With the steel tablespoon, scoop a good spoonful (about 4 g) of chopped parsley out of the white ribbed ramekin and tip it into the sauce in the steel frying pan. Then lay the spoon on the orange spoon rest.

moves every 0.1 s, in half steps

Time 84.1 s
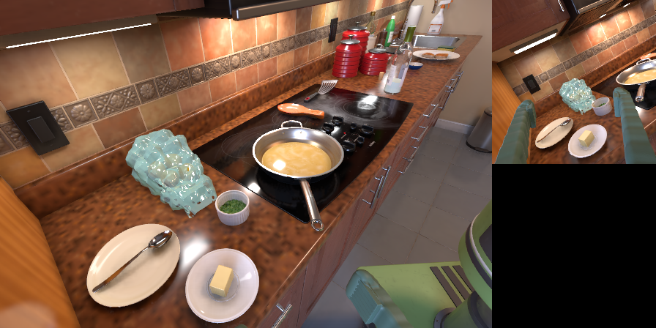C537 R509565277452507588585531543140e581475239

R500500500500500500460
R495502503498498498460
R487504506497494493460
R471510513494488485500
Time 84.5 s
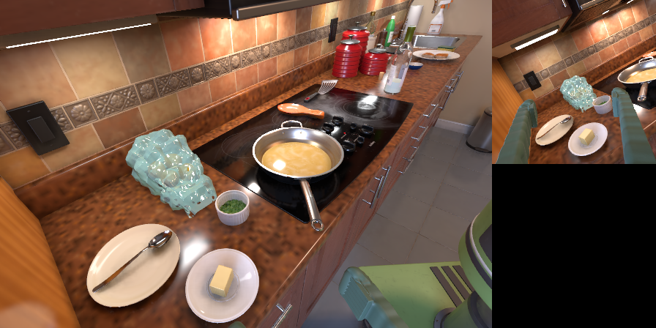C537 R507566278450510586584528546132e581474240

R454518519492482476460
R441524527489474468460
R430528529488468462460
R426530530488464462460
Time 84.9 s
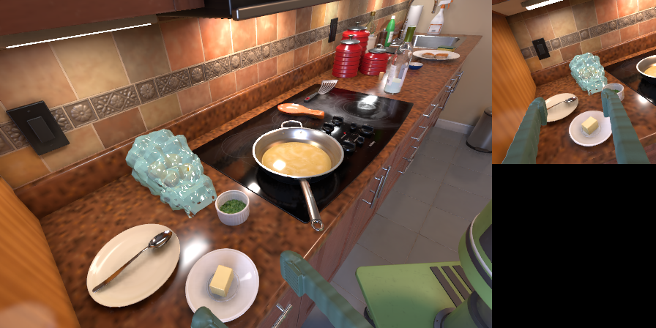C537 R493571284439530573578511561099e580463251

R426532532488462462460
R426532532490462462460
R426530532492460464460
R426530532491456466460
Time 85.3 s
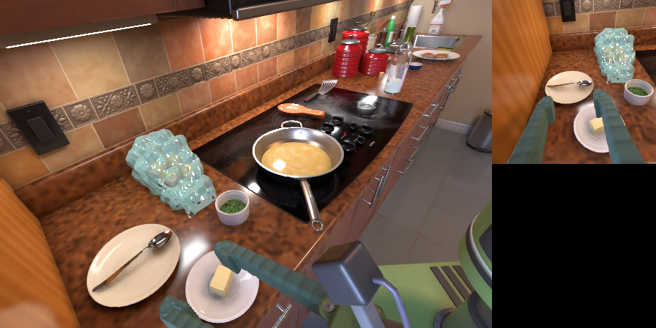C537 R476578291432552551558496581068e578453269

R428530533493454468464
R429530535495454471500
R429530535494452473500
R429528535494450475500
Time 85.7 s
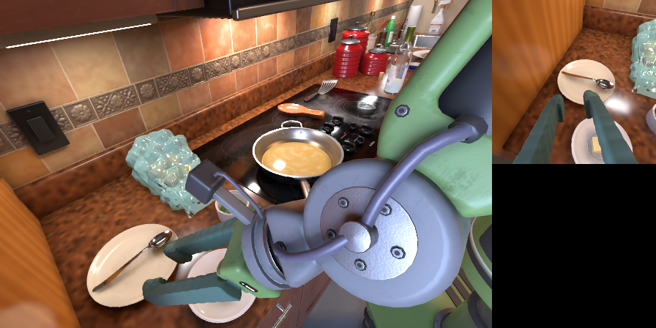C537 R461585299432569525525489596036e574450288

R431526537494450477500
R431526537493450481500
R433528539493450483500
R434526542492448485500
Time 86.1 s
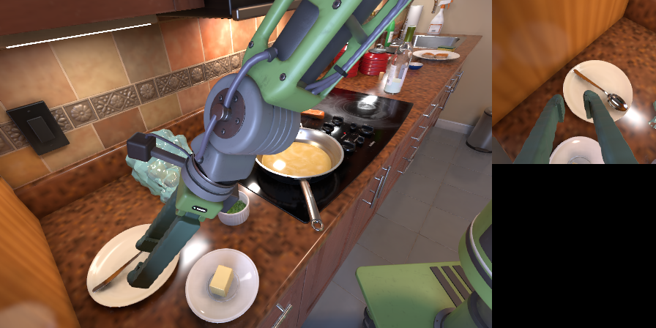C537 R447592307440580497486493599036e566456306

R433522537492446487500
R433520535493448491500
R439524538495448495500
R449524540494452497500
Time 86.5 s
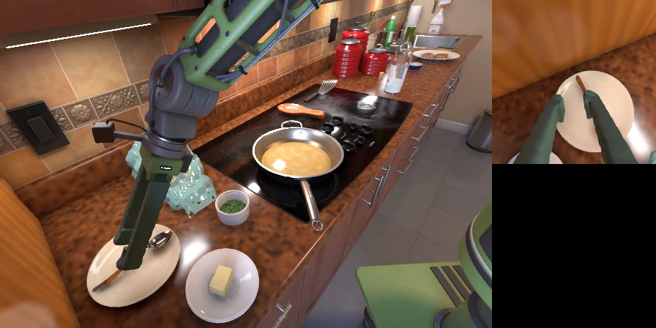C537 R434597316453584472448499585036e555474322

R459524540496458499500
R470520532498466502500
R485512520498478502500
R492506509500488502500
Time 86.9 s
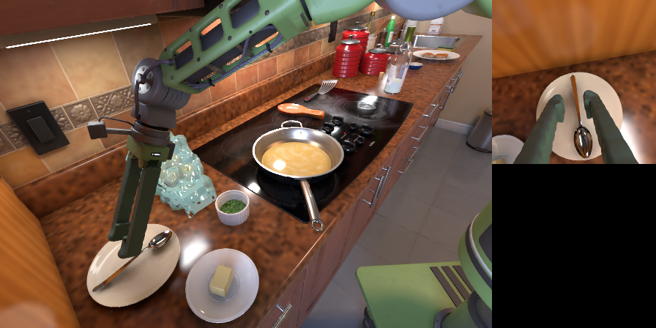C537 R429601322462584462430501571036e548496331

hold
R498500500
hold
hold
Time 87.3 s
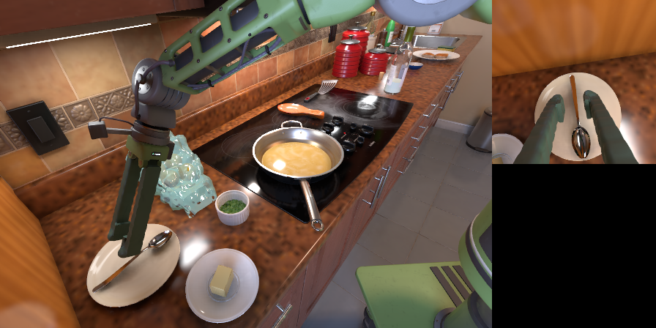C537 R428601323462584461429500571036e547497332

R496510497
R491522492
R486542487500498500500
R480554485
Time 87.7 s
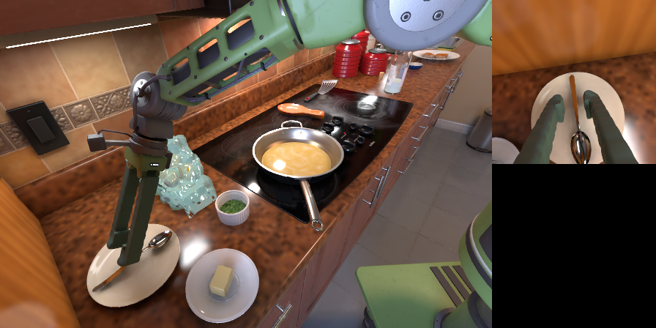C537 R426608321463584461428500570036e546503331

R482554485
R484542487500500502500
R489526490
R495514495500500502500
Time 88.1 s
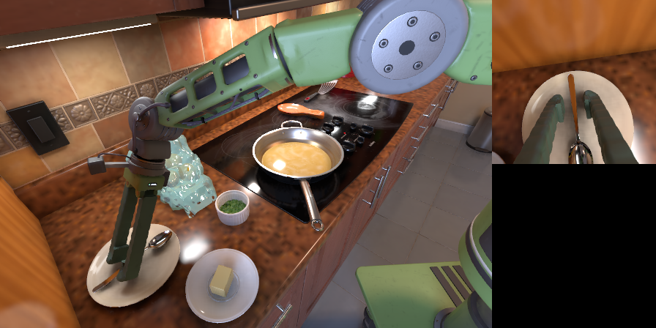C537 R424616318462584461428500570036e544514330

hold
hold
R500500500
hold
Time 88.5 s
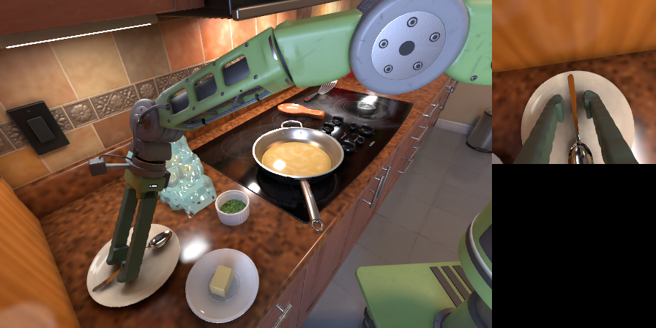C537 R423616318462584461428500570036e544515330

R500500500500500500464
hold
hold
hold
hold
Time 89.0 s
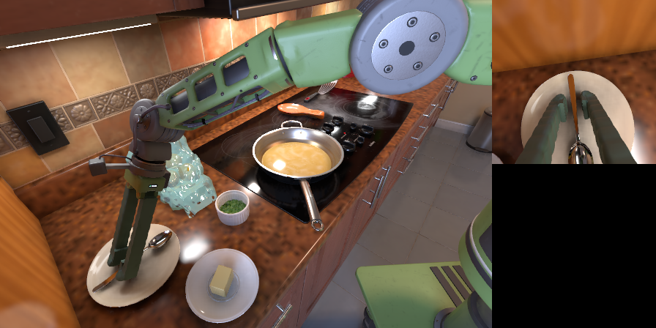C537 R423616318462584461428500570022e544515330

hold
hold
hold
hold
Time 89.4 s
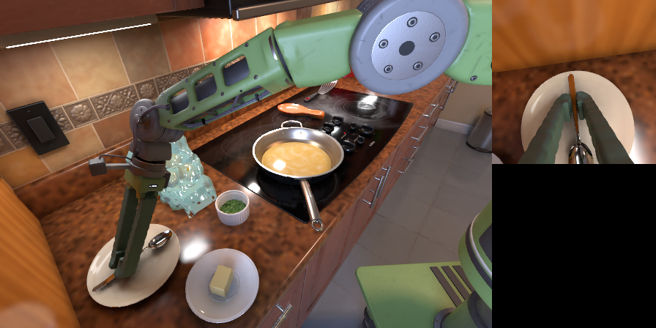C537 R423616318462584461428500570008e544515330

hold
hold
hold
hold
hold
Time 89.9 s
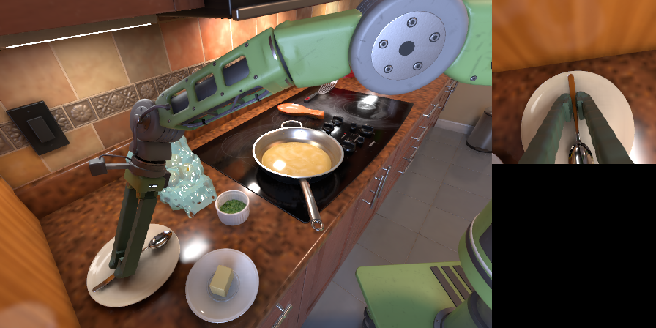C537 R423616318462584461428500570008e544515330

R500494502
R502486502
R501472508500504502500
R498462514498510502500
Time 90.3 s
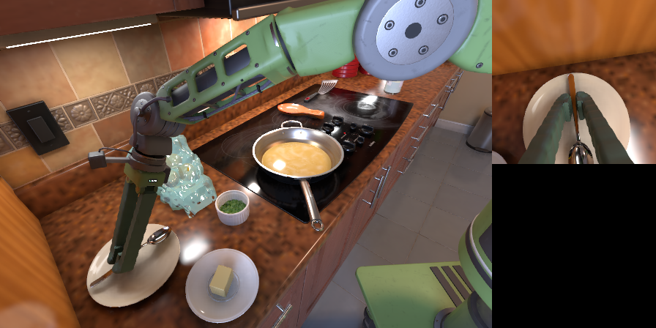C537 R423612319460583461430499571008e544511330

R494456525497520504500
R490456535499532508500
R493460543500542510500
R496466550504548511500
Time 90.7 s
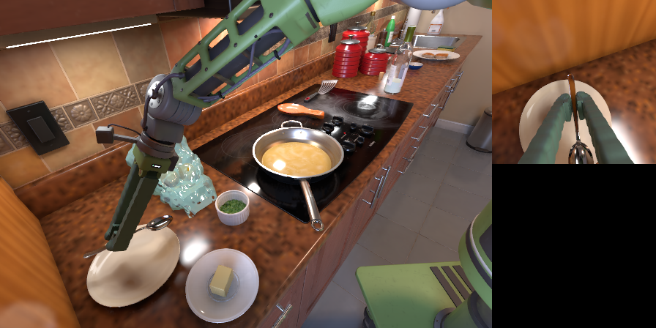C537 R422603328445579473451497587008e548493330

R501472553509550510500
R510472550512550510500
R518472550514550513500
R526476549514548513500
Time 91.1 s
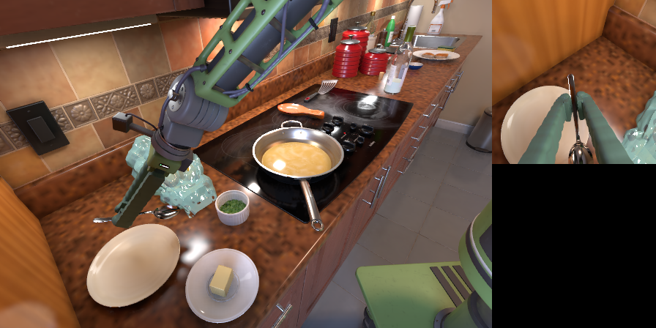C537 R424597339433574502488486598008e553477324

R529482545514544513500
R532482540512540512500
R536482538514540514500
R541480543515542517500
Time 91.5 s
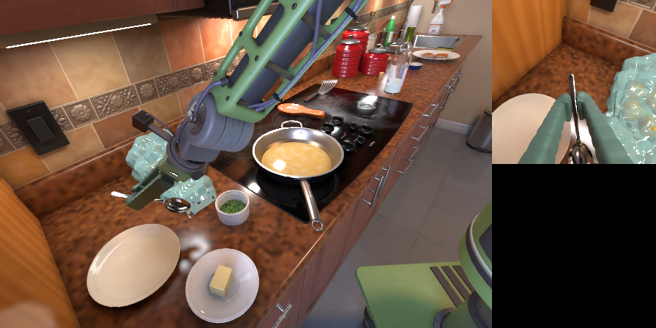C537 R431592349430565530520478595008e556470317

R545476544515546519500
R549474545515548521500
R552474543516548523500
R554474541516546523500
